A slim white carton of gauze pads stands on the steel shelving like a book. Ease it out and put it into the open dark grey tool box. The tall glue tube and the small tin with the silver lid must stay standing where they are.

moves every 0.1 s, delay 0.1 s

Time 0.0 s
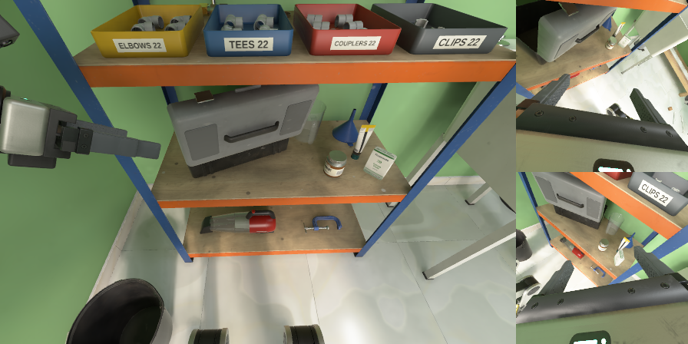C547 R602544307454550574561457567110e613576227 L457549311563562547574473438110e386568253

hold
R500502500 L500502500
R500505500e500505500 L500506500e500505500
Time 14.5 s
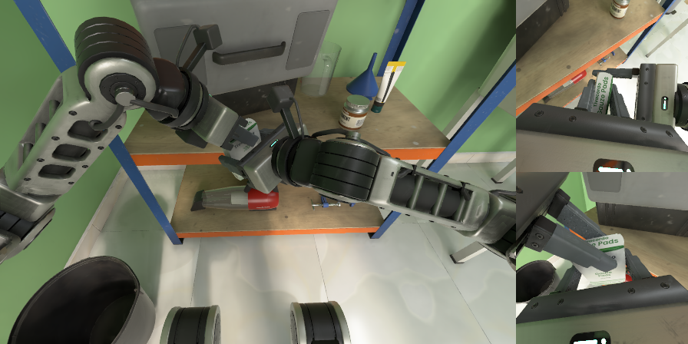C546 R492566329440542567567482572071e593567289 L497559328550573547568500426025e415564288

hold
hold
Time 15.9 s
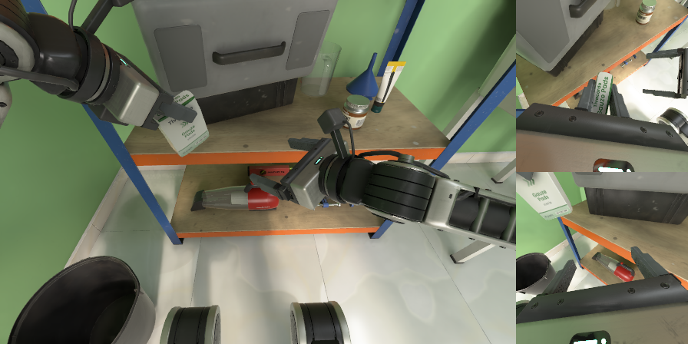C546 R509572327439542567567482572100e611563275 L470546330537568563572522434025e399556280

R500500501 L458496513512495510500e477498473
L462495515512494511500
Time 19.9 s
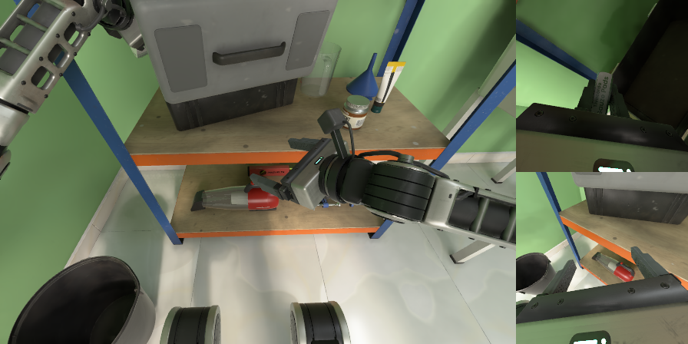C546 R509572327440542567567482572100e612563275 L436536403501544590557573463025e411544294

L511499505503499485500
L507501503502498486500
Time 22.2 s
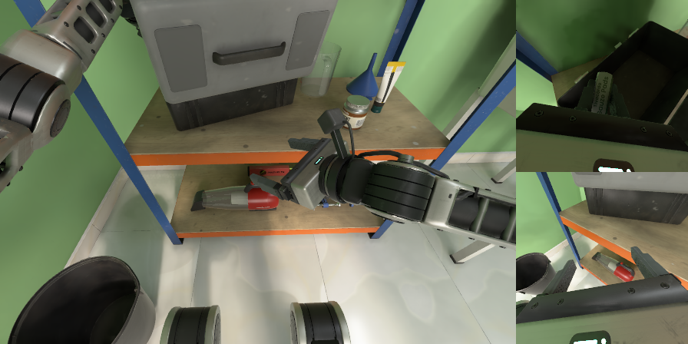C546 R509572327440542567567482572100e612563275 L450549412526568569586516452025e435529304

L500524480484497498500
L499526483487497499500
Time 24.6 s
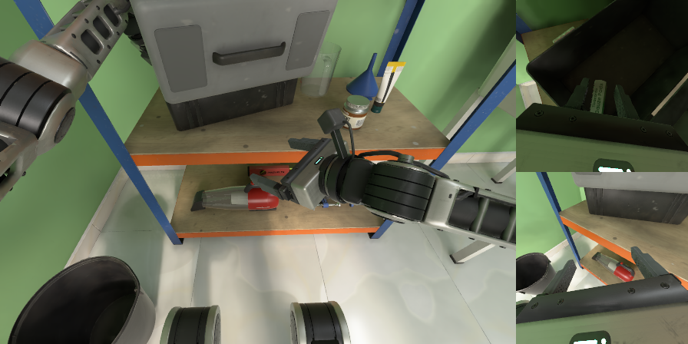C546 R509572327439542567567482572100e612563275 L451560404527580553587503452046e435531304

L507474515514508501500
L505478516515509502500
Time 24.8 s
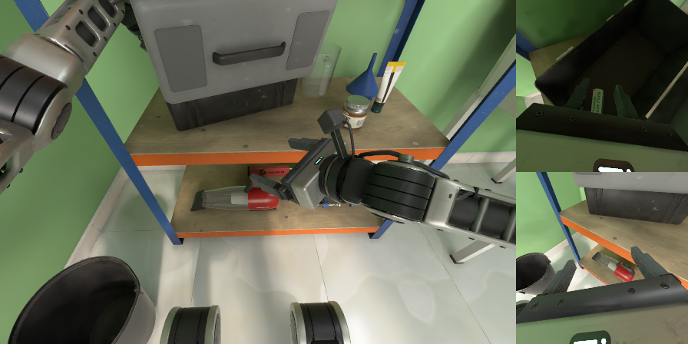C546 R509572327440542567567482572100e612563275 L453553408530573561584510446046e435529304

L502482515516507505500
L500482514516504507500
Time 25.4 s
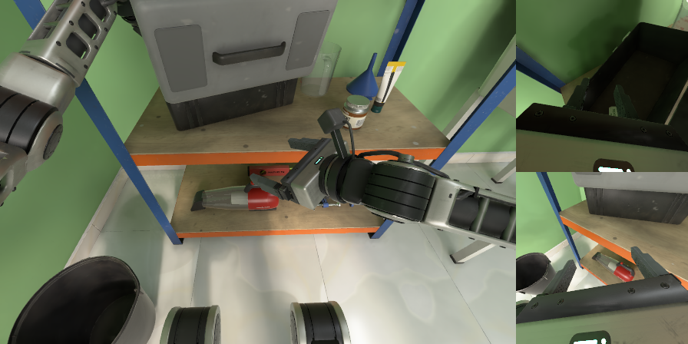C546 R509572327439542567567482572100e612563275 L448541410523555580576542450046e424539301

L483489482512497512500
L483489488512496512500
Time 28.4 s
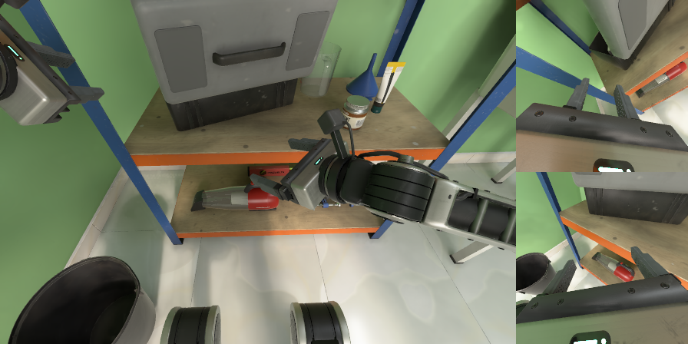C546 R509572327440542567567482572100e611564274 L434535334497547588559572464046e381547259

hold
hold
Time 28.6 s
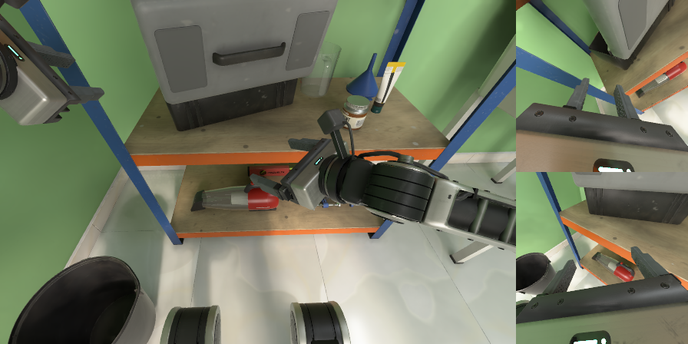C546 R509572327440542567567482572100e611564274 L434535334497547588559572464046e381547259

hold
hold
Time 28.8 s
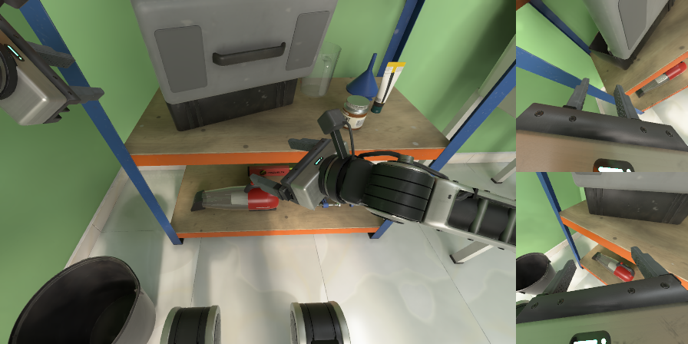C546 R509572327440542567567482572100e611564274 L434535334497547588559572464046e381547259

hold
hold
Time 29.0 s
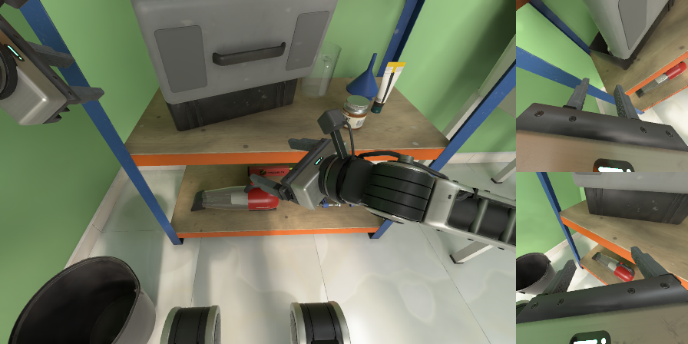C546 R509572327440542567567482572100e611564274 L434535334497547588559572464046e381547259

done
